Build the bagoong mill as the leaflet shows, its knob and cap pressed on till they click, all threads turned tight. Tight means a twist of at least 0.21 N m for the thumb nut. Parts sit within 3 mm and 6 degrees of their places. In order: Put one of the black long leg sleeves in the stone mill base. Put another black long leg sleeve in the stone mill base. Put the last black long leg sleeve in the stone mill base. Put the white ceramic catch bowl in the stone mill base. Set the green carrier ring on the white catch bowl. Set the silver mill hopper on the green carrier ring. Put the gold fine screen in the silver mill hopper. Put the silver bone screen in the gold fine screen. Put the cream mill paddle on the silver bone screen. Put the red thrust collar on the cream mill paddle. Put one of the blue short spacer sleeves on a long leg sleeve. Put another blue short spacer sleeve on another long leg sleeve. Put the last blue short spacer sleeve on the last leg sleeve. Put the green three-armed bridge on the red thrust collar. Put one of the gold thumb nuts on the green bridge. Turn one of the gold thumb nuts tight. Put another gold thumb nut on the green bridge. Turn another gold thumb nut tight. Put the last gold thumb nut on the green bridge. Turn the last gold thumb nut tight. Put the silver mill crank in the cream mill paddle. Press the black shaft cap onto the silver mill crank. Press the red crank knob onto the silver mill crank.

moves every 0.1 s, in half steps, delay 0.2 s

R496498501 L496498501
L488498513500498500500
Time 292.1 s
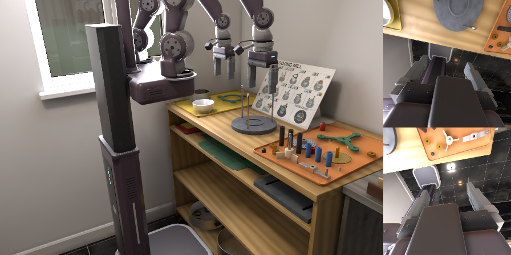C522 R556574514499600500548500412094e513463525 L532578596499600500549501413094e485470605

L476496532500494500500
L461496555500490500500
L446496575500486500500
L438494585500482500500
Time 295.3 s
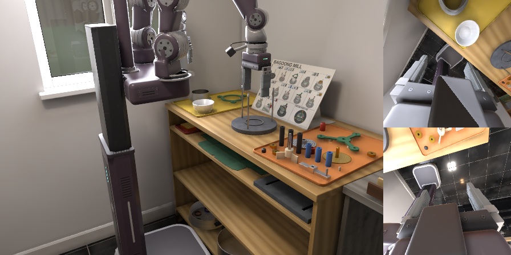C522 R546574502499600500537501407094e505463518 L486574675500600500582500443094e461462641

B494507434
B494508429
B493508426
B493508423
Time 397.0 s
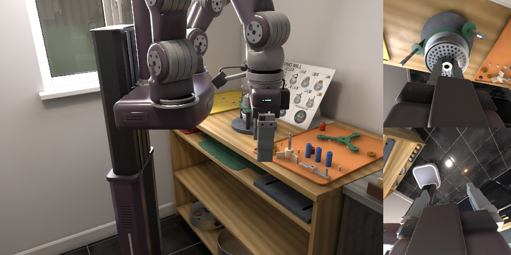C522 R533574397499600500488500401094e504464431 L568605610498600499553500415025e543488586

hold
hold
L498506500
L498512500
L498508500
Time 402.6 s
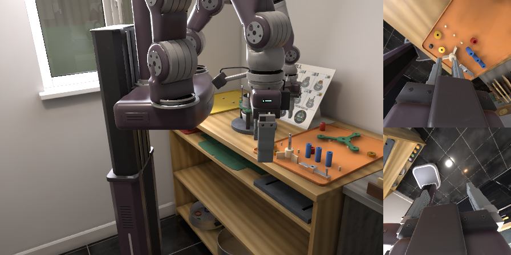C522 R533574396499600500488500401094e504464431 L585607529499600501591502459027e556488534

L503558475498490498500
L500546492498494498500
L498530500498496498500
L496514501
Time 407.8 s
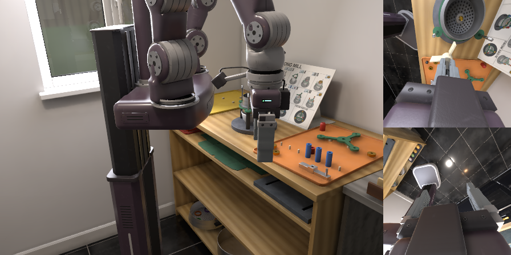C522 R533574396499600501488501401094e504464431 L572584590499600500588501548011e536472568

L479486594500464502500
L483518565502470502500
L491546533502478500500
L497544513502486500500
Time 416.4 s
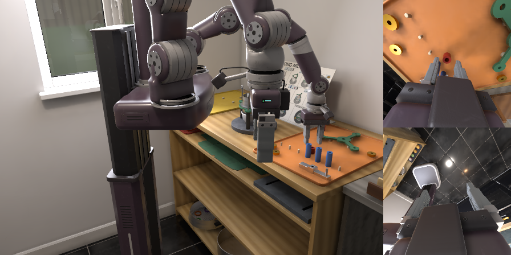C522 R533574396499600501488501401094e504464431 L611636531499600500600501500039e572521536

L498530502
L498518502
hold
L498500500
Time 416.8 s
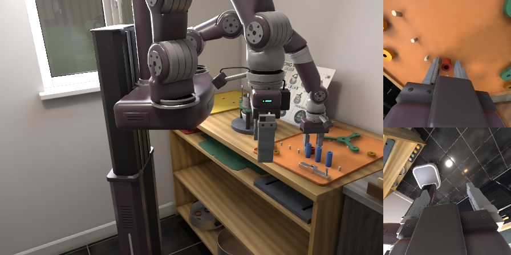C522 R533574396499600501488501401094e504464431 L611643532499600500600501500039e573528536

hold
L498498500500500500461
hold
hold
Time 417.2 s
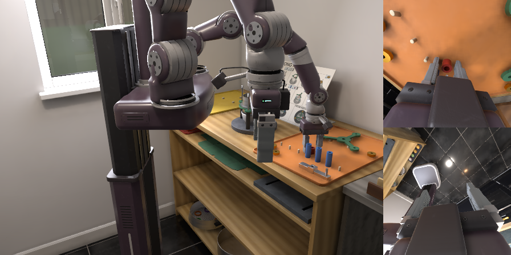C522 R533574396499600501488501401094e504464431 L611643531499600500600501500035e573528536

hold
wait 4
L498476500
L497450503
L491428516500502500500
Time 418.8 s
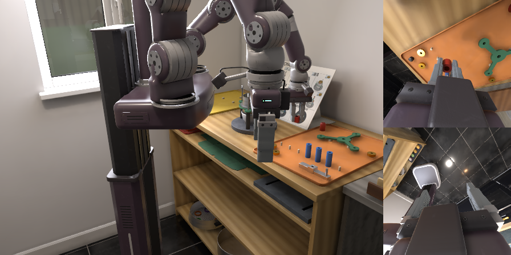C522 R533574396499600501488501401094e504464431 L598614561500600498600499492023e564498554

L456454593500506502500
L454456593500506502500
L454456593500506502500
L456454591498506500500
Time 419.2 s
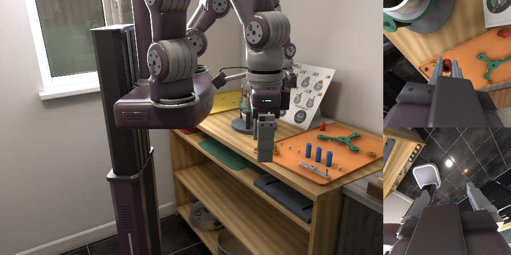C522 R533574396499600501488501401094e504464431 L589605578500600497599500487023e555489567

L456454591498508500500
L456456591500508502500
L456458589502506502500
L461462578500504500500
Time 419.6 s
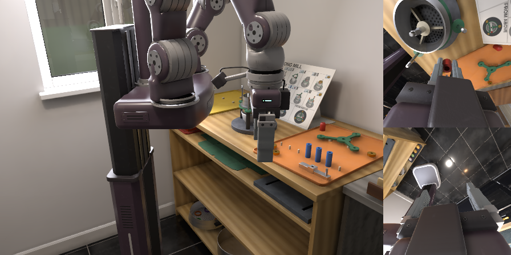C522 R533574397499600501488501401094e504464431 L580596598500600496598499482023e546483577

L468470562500504500500
L479478543
L487486525500502502500
L492492512
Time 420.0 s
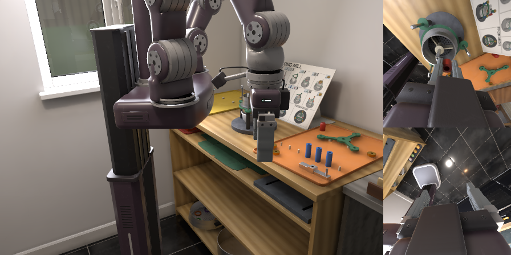C522 R533574397499600501488500401094e504464431 L574589612500600496598499479023e539481583

hold
L498498500
hold
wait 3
L500498498
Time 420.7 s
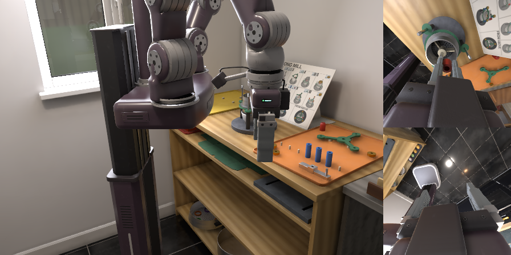C522 R533574397499600501488500401094e504464431 L573589613499600495598500479023e539481584

hold
L498498498
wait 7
L486506493
L477514487
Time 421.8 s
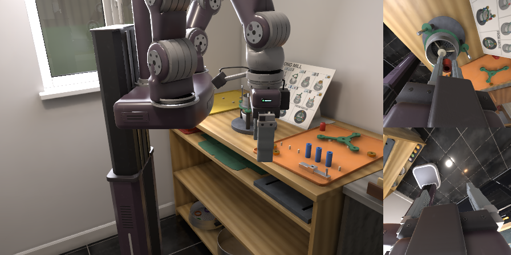C522 R533574397499600501488500401094e504464431 L573589613499600495598500479023e539481584

L476514485
L479514488
L486516493
L495518497
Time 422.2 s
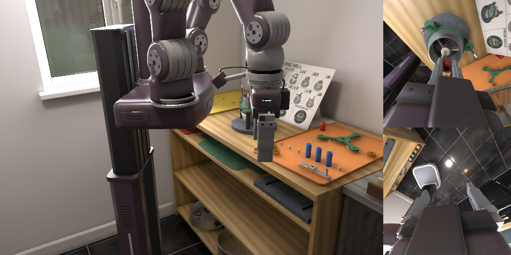C522 R533574397499600501488500401094e504464431 L569592611499600496598500479023e538481583

L500516500
L500512500
hold
hold
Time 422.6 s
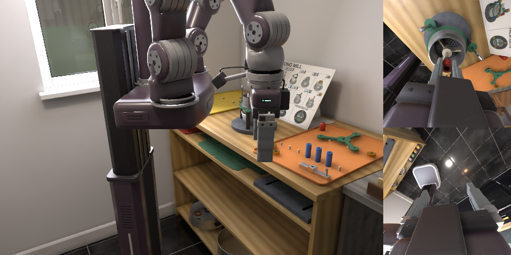C522 R533574397499600501488500401094e504464431 L568596610499600495598500479023e539483585

L498498498
hold
L498500500
L498510500
L498518500498500500500
L498518500
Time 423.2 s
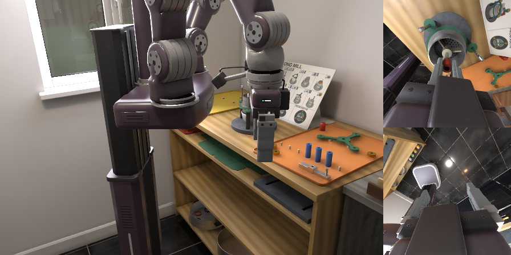C522 R533574397499600501488500401094e504464431 L568596610499600495598500479023e540484585

L498514500
L498510498
L497508497
L497504497
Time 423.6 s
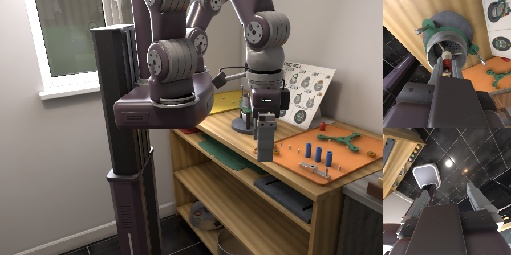C522 R533574397499600500488500401094e504464431 L568600611499600494598500479023e541486587

hold
hold
L498506500506500499500
L498514500512500498500
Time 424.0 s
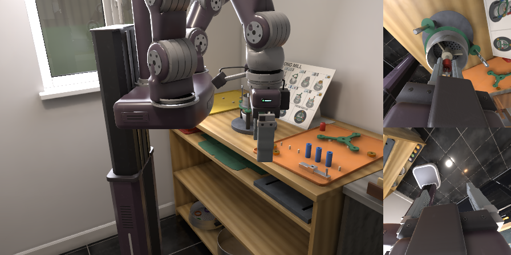C522 R533574397499600501488500401094e504464431 L568602610499600495598500479023e541487587

L498520500
L498524500
L498522500
L500516500
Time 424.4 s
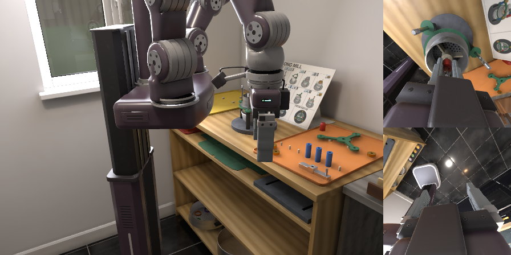C522 R533574396499600501488500401094e504464431 L568606610500600500598500479023e543489587

L498508498
hold
hold
hold
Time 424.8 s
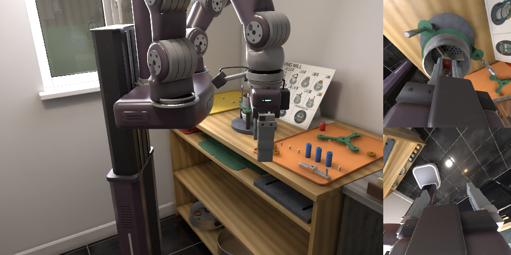C522 R533574397499600501488500401094e504464431 L568608610500600500598500479023e543490587

L498502500500500500512
hold
hold
hold
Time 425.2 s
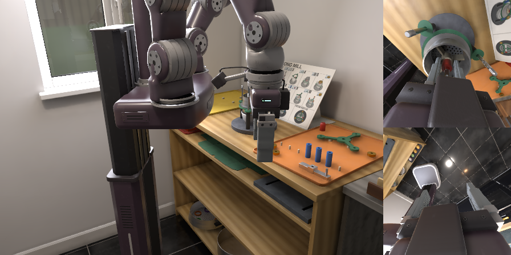C522 R533574397499600501488500401094e504464431 L568609610500600500598500479035e544491588

hold
hold
L500474498
L500450498
L501426494
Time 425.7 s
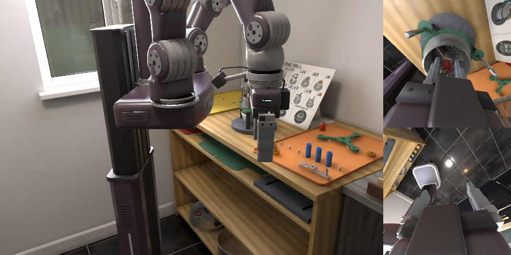C522 R533574397499600500488500401094e504464431 L568607610500600500598500479035e543489587

L505414485
L515432456500502500500
L528458429
L535496415
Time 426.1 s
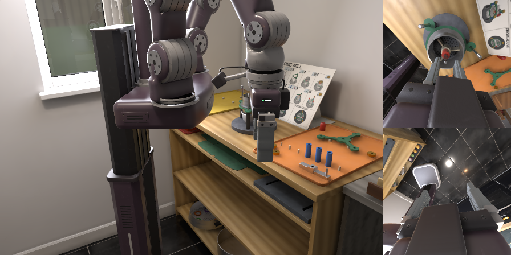C522 R533574397499600500488500401094e504464431 L570591606500600500598500478035e538478579

L538526410498502500500
L538540410
L536544411498502500500
L536544409
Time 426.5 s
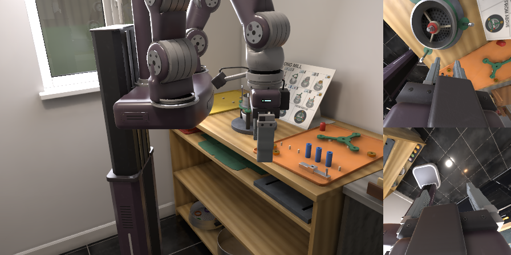C522 R533574396499600500488500401094e504464431 L578594587500600501597500477035e545479569

L536542409
L536542409500502498500
L536544409
L536544411498502498500
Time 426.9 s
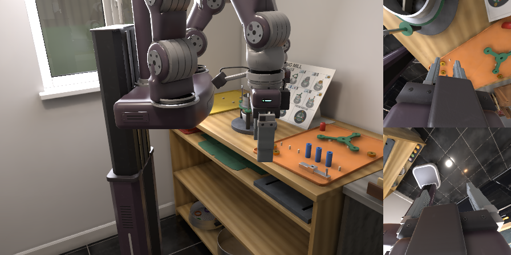C522 R533574396499600500488500401094e504464431 L588605565499600501597501476035e554486559

L536542411
L536542411498502498500
L534542411
L534542411
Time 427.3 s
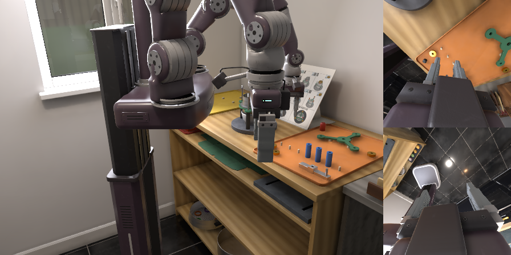C522 R533574396499600500488500401094e504464431 L595614548499600501597501475035e562495546

L533540415498502498500
L527536427
L522528440
L516520458
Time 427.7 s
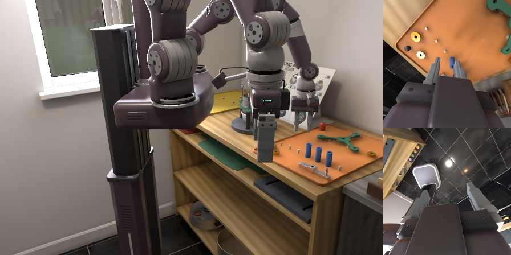C522 R533574396499600501488500401094e504464431 L602622530499600500597501474035e567506534

L509512476500502498500
hold
L500500498
hold
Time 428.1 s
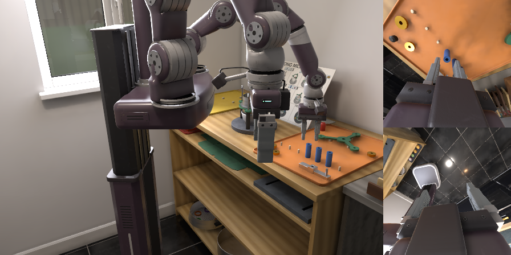C522 R533574396499600501488501401094e504464431 L605625523500600501596501473035e568510530

hold
L498500502
hold
hold
hold
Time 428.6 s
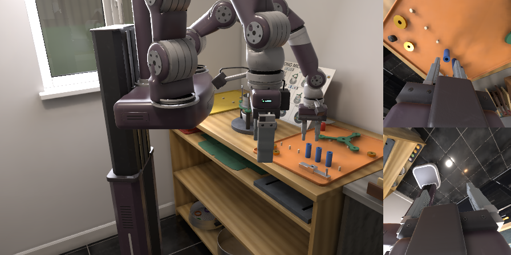C522 R533574396499600501488501401094e504464431 L605625523500600500596500473035e568510530

hold
hold
L498498502
L499498504
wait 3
L498516500
L498532502
